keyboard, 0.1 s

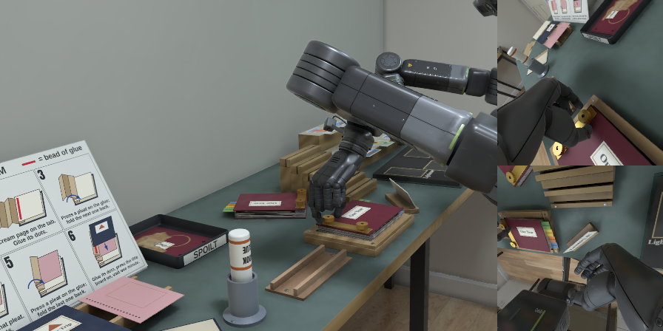R 365 314 1407, 16 12 -98, -14 99 10, 26, tips 16 26 125, 21 67 126, 4 67 125, -12 68 121, -27 69 110. L 142 435 1160, 0 100 0, 83 0 56, 19, tips 15 -23 124, 15 -71 126, 6 -44 74, -10 -40 66, -22 -39 60. Base. Camera 495, -2 26 96, 100 6 0

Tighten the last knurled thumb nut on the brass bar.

L> s1 x7
